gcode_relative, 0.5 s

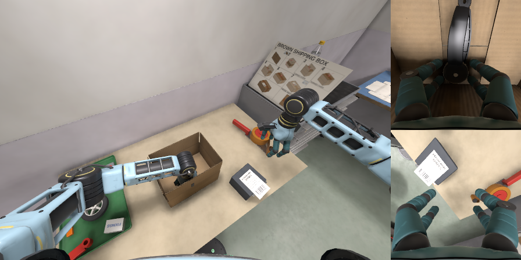R 464 -309 241, -1 0 -100, 100 0 -1, 69, tips 19 -43 131, 19 42 131, -19 43 131, -19 -43 131. L 384 34 24, 0 0 -100, 51 -86 0, 47, tips 19 32 131, 19 -32 131, -19 -32 131, -19 31 131. Base. Head 0 50. Camera 131 -2 730, 65 0 -76, 0 -100 0

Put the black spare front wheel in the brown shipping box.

T1 G91 G1 X0.0 Y0.0 Z0.0 A0.0 B0.0 C0.0 S69.5
T2 G91 G1 X22.1 Y10.3 Z73.8 A0.0 B0.0 C0.0 S47.1
T2 M100 (thumb) 0.5 -1.1 -0.3
